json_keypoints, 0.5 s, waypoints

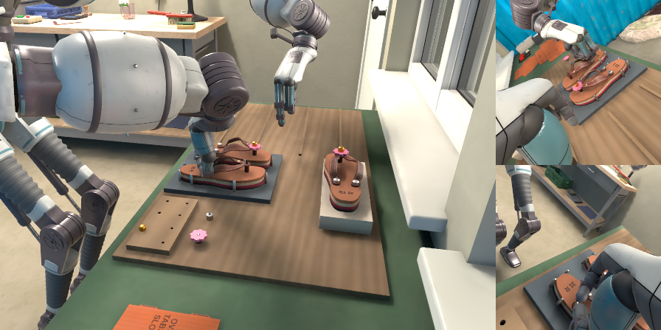R 615 -204 53, 0 -1 -100, -43 90 -1, 0, tips 24 45 133, 28 70 135, 8 55 82. L 752 67 101, 1 -1 -100, 13 99 -1, 47, tips 21 -12 154, 21 -104 155, 9 -54 93. Base. Camera 880 -910 464, -21 86 -47, 97 23 0
{"right": {"points": [615.2, -202.3, 173.0, 618.9, -212.7, 53.1, 610.3, -194.7, 52.9], "thumb": [23.8, 44.6, 133.4], "index": [27.6, 69.5, 135.5], "middle": [8.5, 54.8, 82.1]}, "left": {"points": [750.9, 67.8, 221.1, 756.1, 100.1, 100.8, 747.6, 33.5, 101.3], "thumb": [21.4, -11.7, 153.7], "index": [21.2, -104.0, 154.6], "middle": [8.9, -54.4, 92.8]}, "base": [0.0, 0.0, 0.000]}

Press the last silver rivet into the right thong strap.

{"right": {"points": [614.7, -203.7, 164.2, 619.2, -212.9, 44.2, 610.6, -194.8, 44.2], "thumb": [25.9, 56.0, 127.9], "index": [29.1, 59.4, 129.9], "middle": [8.5, 54.8, 81.6]}, "left": {"points": [751.0, 67.7, 221.2, 756.2, 100.2, 100.9, 747.6, 33.2, 101.4], "thumb": [21.4, -11.4, 153.6], "index": [21.9, -104.1, 154.6], "middle": [8.9, -54.4, 92.9]}, "base": [-0.1, 0.0, 0.000]}
